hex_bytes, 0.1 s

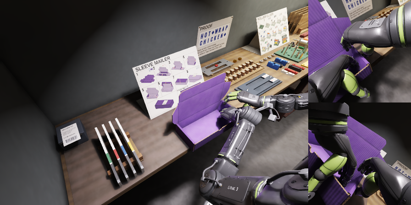R 359 617 594, -48 82 32, -69 -58 44, 48, tips 7 14 124, 21 77 125, 4 77 125, -13 78 122, -27 80 109. L 365 661 524, 26 96 9, 29 1 -96, 88, tips 15 5 124, 14 -97 124, 3 -98 125, -12 -99 122, -28 -99 105. Base. Camera 1495, -5 69 73, 100 7 0

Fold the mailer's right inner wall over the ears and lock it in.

7F87FE802800800800A7C80C80E80A80080080080080080080080080080080080080080080080080080013480080080080F8047FA800800800800800800800800800800800800
